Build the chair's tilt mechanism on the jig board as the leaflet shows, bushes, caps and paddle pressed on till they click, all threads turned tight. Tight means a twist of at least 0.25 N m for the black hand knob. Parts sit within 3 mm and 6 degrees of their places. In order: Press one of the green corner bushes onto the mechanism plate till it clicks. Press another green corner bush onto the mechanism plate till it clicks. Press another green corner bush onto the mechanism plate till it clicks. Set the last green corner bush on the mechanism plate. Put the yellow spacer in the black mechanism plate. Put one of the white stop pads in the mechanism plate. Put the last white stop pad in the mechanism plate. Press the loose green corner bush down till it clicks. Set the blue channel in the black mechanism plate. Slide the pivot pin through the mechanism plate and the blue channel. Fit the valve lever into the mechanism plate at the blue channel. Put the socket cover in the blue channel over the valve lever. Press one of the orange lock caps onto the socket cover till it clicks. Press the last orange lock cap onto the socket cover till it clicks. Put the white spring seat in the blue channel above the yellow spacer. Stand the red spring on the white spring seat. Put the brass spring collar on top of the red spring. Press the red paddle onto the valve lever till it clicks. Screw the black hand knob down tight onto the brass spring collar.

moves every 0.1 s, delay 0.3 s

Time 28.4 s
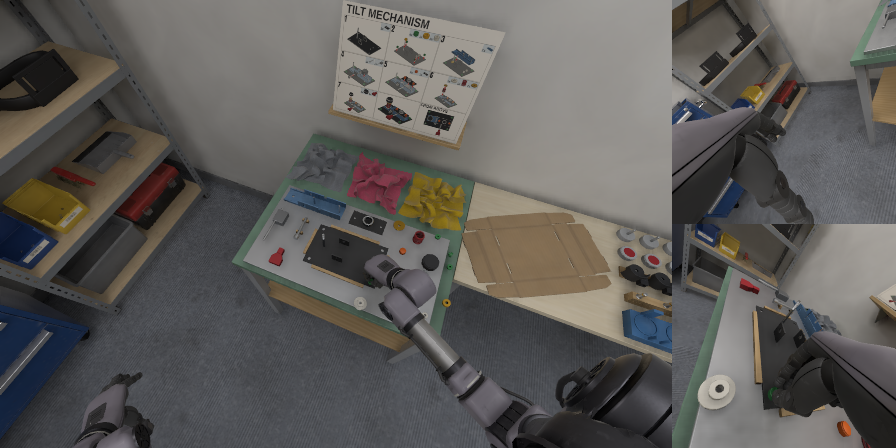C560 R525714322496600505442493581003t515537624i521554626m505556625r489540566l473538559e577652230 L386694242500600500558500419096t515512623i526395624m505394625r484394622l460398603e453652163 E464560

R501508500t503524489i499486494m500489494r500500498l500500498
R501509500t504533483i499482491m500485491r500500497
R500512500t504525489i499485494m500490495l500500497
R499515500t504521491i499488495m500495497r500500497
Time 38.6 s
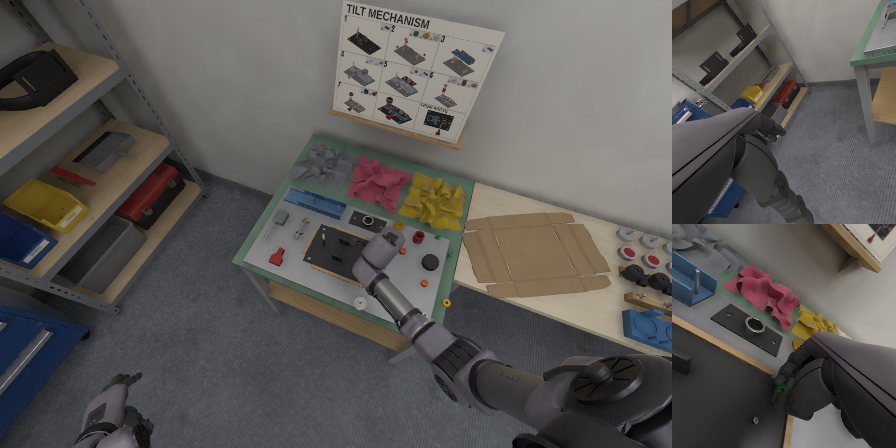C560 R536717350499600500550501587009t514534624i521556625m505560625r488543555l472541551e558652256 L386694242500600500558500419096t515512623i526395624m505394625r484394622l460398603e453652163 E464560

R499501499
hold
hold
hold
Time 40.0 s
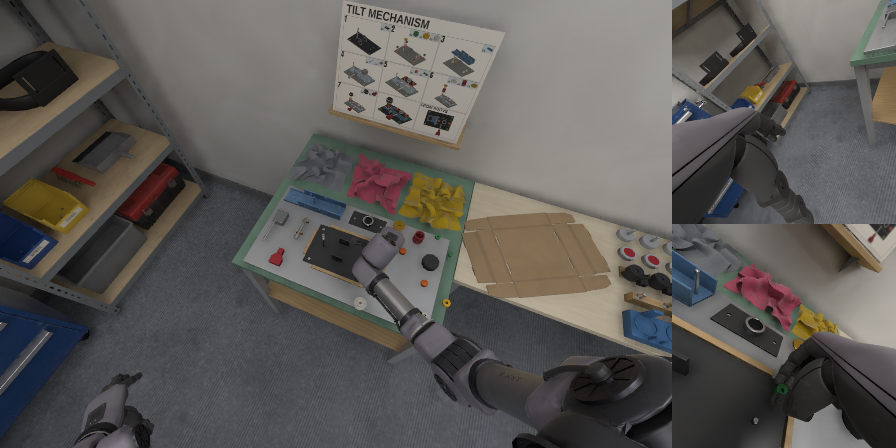C560 R536717350499600500550501587013t514532624i521558625m505561625r488543555l472541551e558652256 L386694242500600500558500419096t515512623i526395624m505394625r484394622l460398603e453652163 E464560

Rt500498500m500499500r500499506l500499504
Rt500501500r500500504l500499504
R500496500502500499500t500502500m500499500l500499504
R500489499505500497500r500500501l500499502
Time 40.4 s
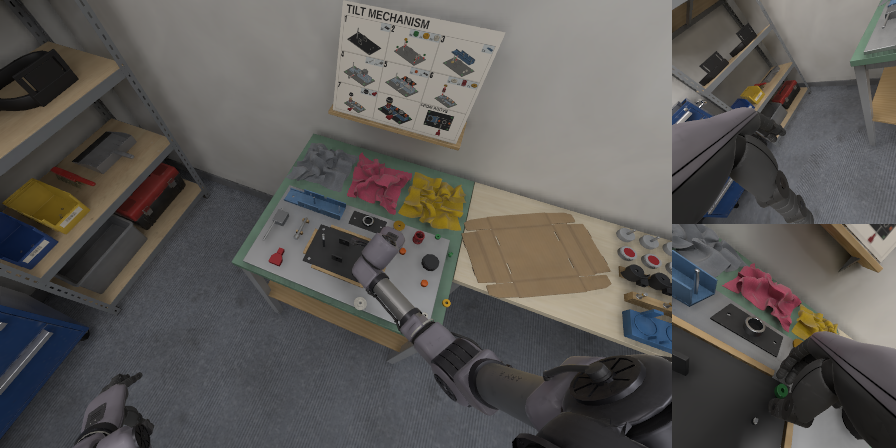C560 R536717350499600499550501587029t515524624i522568625m505569625r489540561l473539555e558652256 L386694242500600500558500419096t515512623i526395624m505394625r484394622l460398603e453652163 E464560

R499488499506500496500t500502500
hold
R500499500
hold
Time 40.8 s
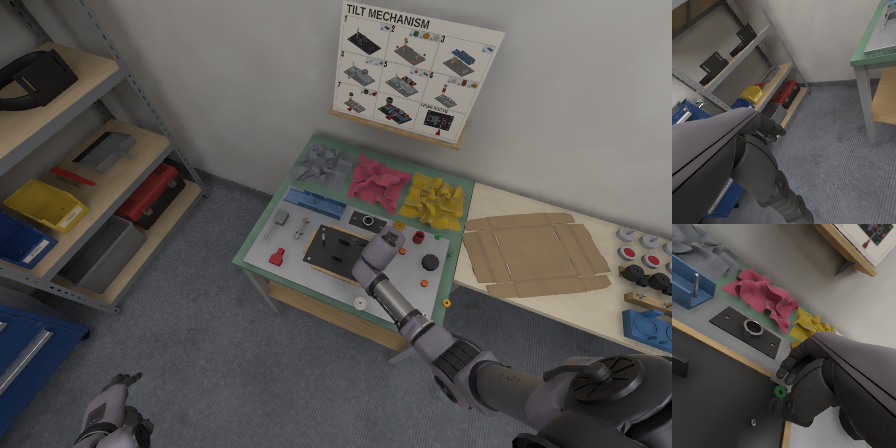C560 R536715350501600503550497587027t515525624i522568625m505567625r489540565l473538559e558653255 L386694242500600500558500419096t515512623i526395624m505394625r484394622l460398603e453652163 E464560

hold
Rt500503500i500497500m500496500
Rt500504500i500496500m500495500
Rt500504500i500496500m500495500
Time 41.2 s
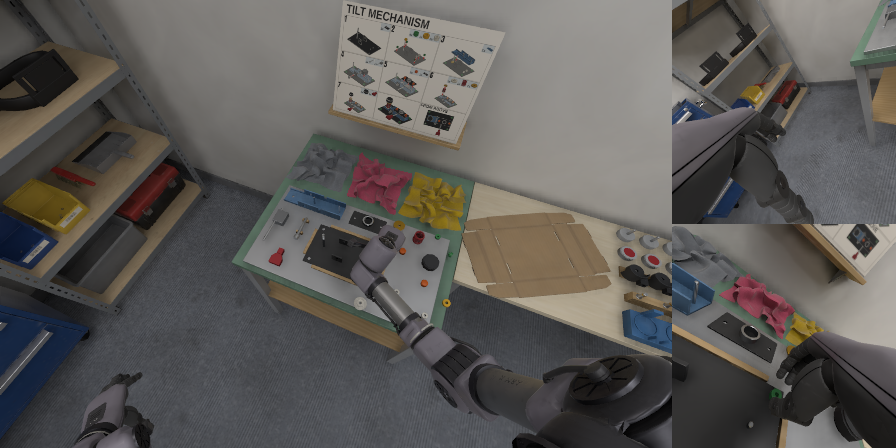C560 R536713351504600506549493587026t515526624i522568625m505567625r489540566l473537559e557653253 L386694242500600500558500419096t515512623i526395624m505394625r484394622l460398603e453652163 E464560

Rt500504500i500495500m500495500
Rt500504500i500495500m500495500
Ri500495500m500495500
Rt500504500i500495500m500495500
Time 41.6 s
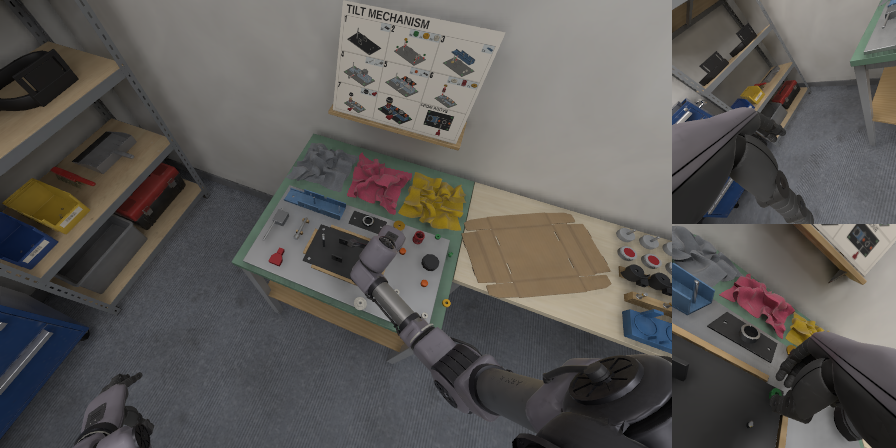C560 R536714351504600506549493587018t515530624i522564625m505562625r489540566l473537559e557653253 L386694242500600500558500419096t515512623i526395624m505394625r484394622l460398603e453652163 E464560

Rt500504500i500495500m500495500
Rt500504500i500495500m500494500
Rt500504500i500495500m500495500
Rt499504500i500495500
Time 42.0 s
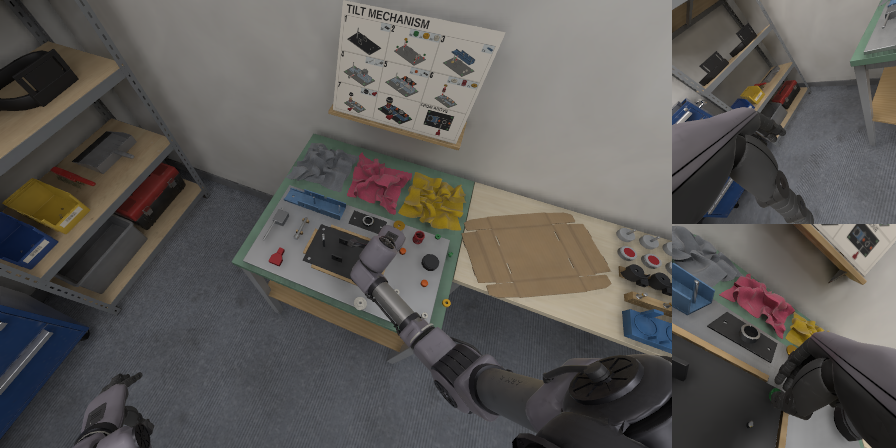C560 R536714351504600506549493587009t515534624i521558625m505557626r489540566l473537559e557653254 L386694242500600500558500419096t515512623i526395624m505394625r484394622l460398603e453652163 E464560

Rt499504500
R500501499t500504500
R501504498t501507498i500495498m500497498
R501507497t503525489i499486494m500488493r500501498l500500498
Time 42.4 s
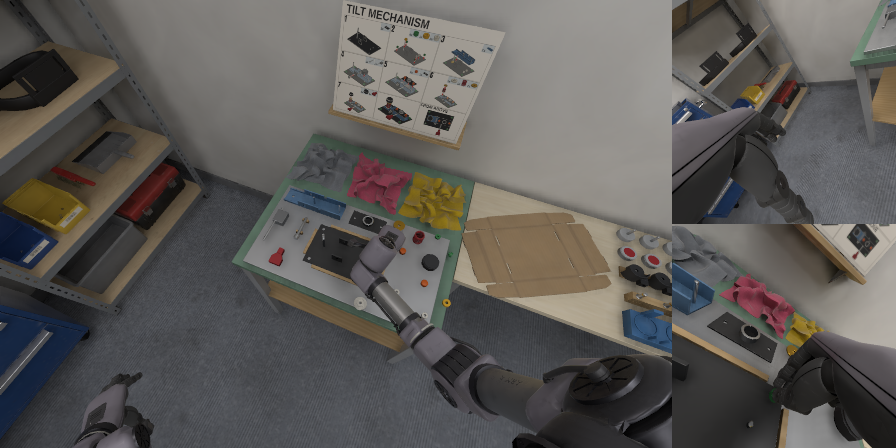C560 R536714351504600506549493587000t515539624i521552626m505551626r489540566l473537559e557653254 L386694242500600500558500419096t515512623i526395624m505394625r484394622l460398603e453652163 E464560

R501509498t504531484i499483492m500485491r500500497
R501510500t506535480i498480490m500484490l500500497
R501515499t508543471i498474486m500479486r500500497
R502516499t508541472i498475487r500500497l500500498
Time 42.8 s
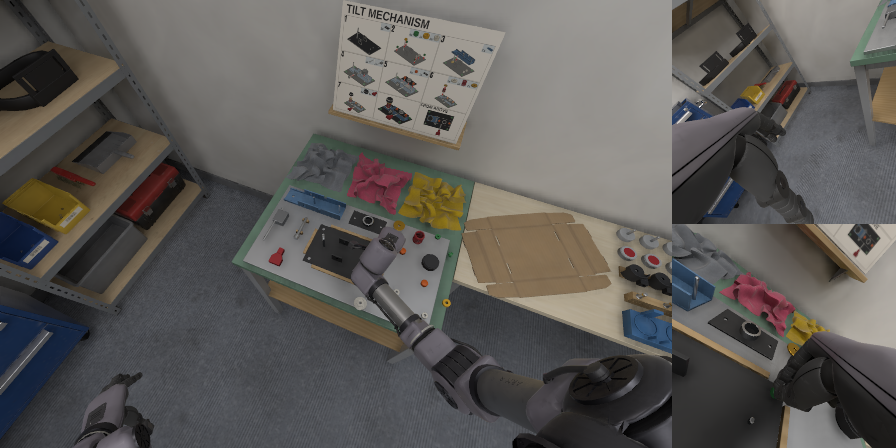C560 R536715350503600506549493587000t514543624i521550625m505548624r489540565l473537558e558653253 L386694242500600500558500419096t515512623i526395624m505394625r484394622l460398603e453652163 E464560

R502516499t506532482i499483491m500488492l500500498
Rt504518493i499491496m500496497r500501498l500501498
R502516498t503514495i499494497m500498498
Rt505523490i499489495m500493495r500501500l500501500
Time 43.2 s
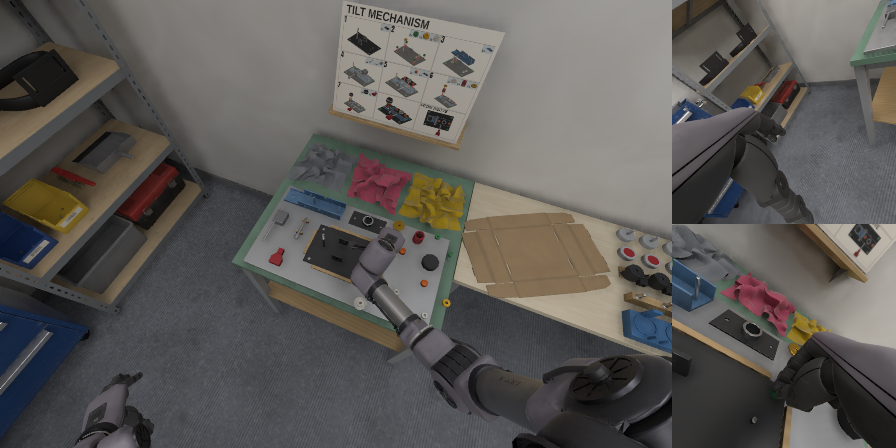C560 R536716350503600506549493587000t513544623i521549625m505545623r489540561l473537556e557653253 L386694242500600500558500419096t515512623i526395624m505394625r484394622l460398603e453652163 E464560

R502512498t505520492i499491496m500494496r500500501
R501503499t503505497i500503499m500505499r500499503l500500503
R503490501500498500500t502487501i502519502m500517501r500499505l500499504
R507476503501496500500t501481501i502519501m500521502r500499505l500499504
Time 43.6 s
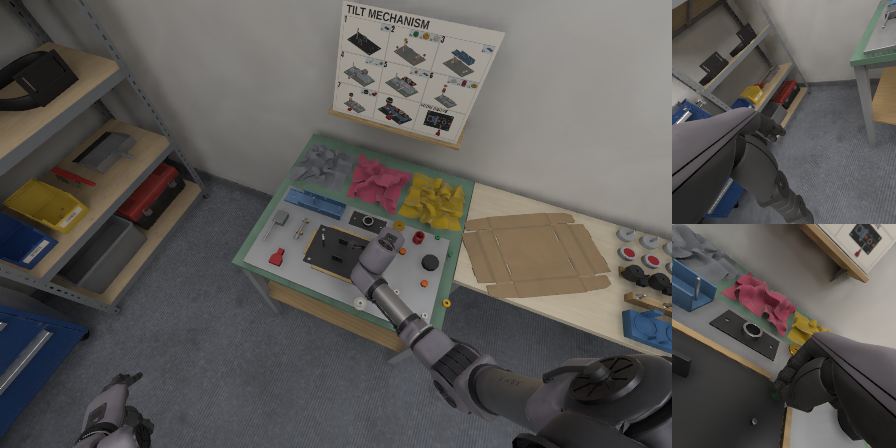C560 R536715350503600506549493587000t513543623i521549625m505548624r488541560l473538554e557653253 L386694242500600500558500419096t515512623i526395624m505394625r484394622l460398603e453652163 E464560

R520471506501488500500i501514500m500516502
R537480509500477500500
R549490511500470500500l500500501
R553496513500466500500
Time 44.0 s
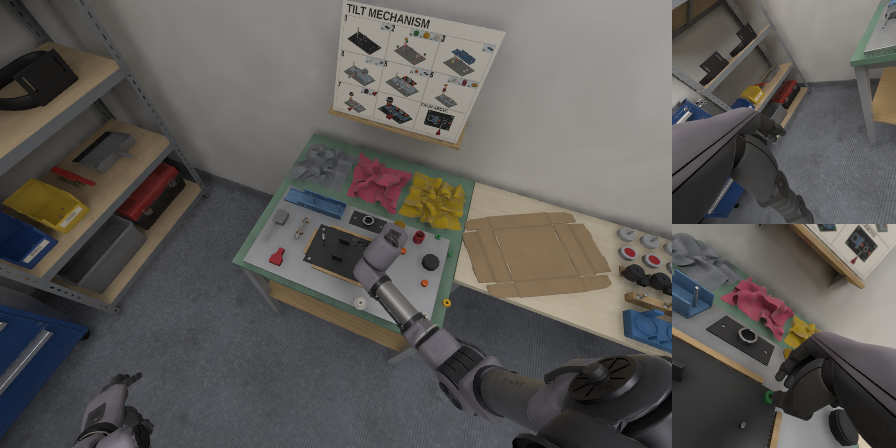C560 R538709351503600506545493589020t515531624i522566626m505565625r489540565l473538558e560653253 L386693242500600500558500419096t515512623i526395624m505394625r484394622l460398603e453652163 E464560

R552501513500465500500
R551502512500466501500
R547502511500471501500
R536502509500478500500
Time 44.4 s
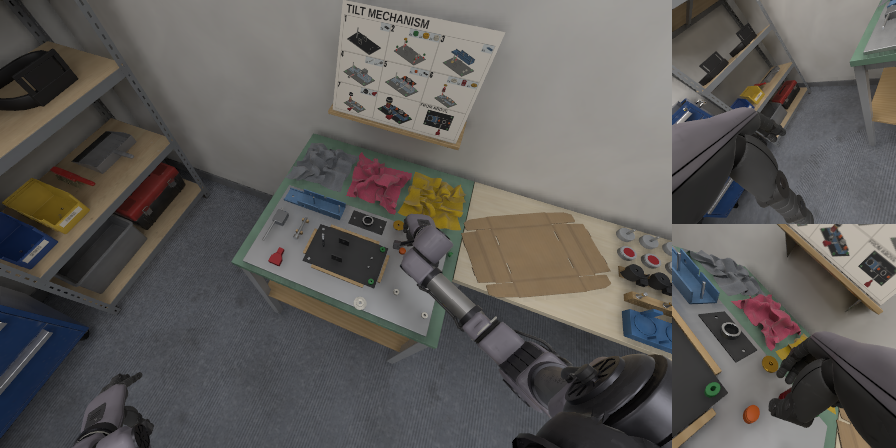C560 R558705356501600506501494600029t515525624i522569625m505569625r489540566l473538560e588648254 L386694242500600500558500419096t515512623i526395624m505394625r484394622l460398603e453652163 E464560

R527503507500483500500
R525503506500484501500
R524506506500485501500
R522512506500487500500
